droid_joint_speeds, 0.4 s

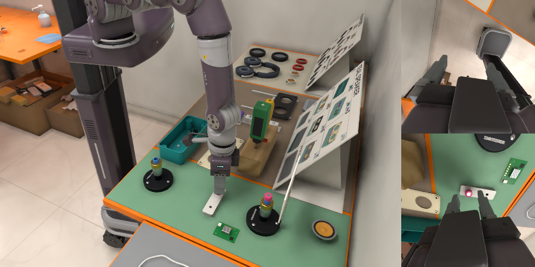R joints 32 72 -3 100 1 11 -38, 403 -398 855, 1 0 -100, 11 -99 0, 44. L joints 60 -1 41 122 0 18 -60, 183 399 1052, 0 0 -100, 0 -100 0, 94. Torso joints 841. Base. Camera 461 -959 1462, -15 77 -61, 98 20 0

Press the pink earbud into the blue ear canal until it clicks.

[0.01, 0.07, 0.01, -0.06, 0.00, -0.02, 0.00, 0.67, 0.00, 0.00, 0.00, 0.00, 0.00, 0.00, 0.00, 0.00, 0.000, 0.000, 0.000, 0.000]
